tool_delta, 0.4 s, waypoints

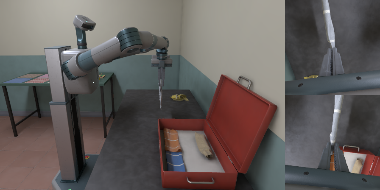R 119 336 1237, 0 100 3, 100 0 -5, 10. L 130 336 1442, -1 100 -3, -100 0 6, 3. Base. Camera 625, 0 31 95, 100 1 0

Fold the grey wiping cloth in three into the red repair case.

R499500500500500501497 L500500500500500501497 B488383500
